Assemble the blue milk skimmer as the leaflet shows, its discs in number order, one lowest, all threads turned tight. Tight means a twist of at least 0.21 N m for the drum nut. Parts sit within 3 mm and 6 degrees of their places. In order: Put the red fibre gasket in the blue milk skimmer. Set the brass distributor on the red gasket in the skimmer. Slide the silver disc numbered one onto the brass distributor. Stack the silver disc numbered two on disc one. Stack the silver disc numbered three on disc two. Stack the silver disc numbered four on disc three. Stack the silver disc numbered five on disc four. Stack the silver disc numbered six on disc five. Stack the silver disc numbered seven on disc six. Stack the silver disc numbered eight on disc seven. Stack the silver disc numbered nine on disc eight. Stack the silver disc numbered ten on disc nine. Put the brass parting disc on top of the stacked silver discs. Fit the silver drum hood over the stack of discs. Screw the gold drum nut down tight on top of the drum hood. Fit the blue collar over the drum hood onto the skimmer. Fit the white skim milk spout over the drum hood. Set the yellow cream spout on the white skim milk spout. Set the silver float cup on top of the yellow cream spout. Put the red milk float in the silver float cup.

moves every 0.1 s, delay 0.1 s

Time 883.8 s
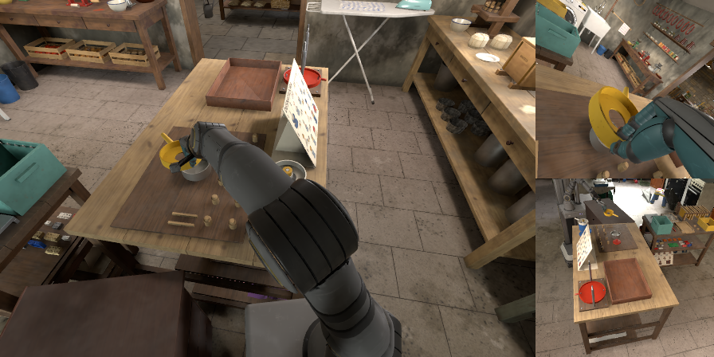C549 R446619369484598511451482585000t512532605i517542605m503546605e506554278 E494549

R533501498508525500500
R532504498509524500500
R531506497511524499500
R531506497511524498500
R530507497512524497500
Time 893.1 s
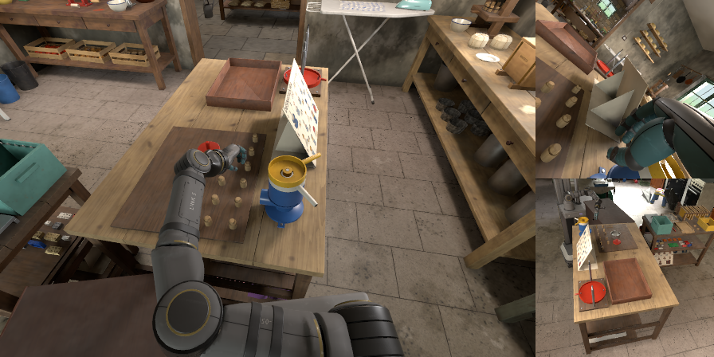C549 R472635383518594530546465582016t513525604i518554605m503554605e470599269 E494549

R448524526503474500500
R448524527504474500500
R448524527504474501500
R448525527504473501500
R449526527503474501500
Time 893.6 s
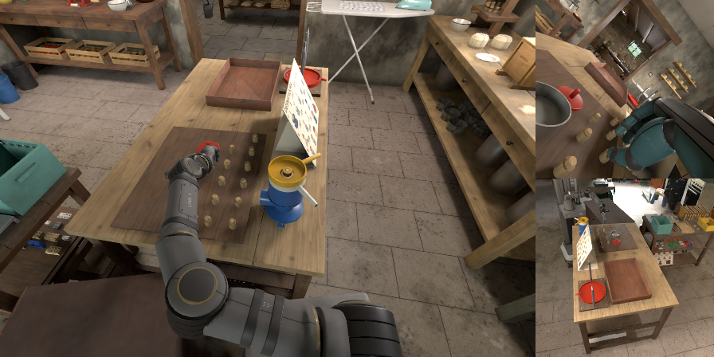C549 R450645394507592538514461591016t513525604i518554605m503554605e471602278 E494549

R452531525503475501500
R458537523502478502500
R470540516502484502500
R482537510501490502500
R492526505
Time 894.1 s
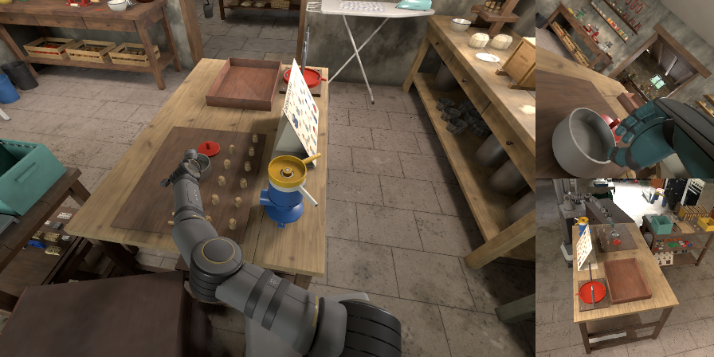C549 R431658403494591542485458590016t513525604i518554605m503554605e475609292 E494549

R498514502
hold
hold
hold
hold
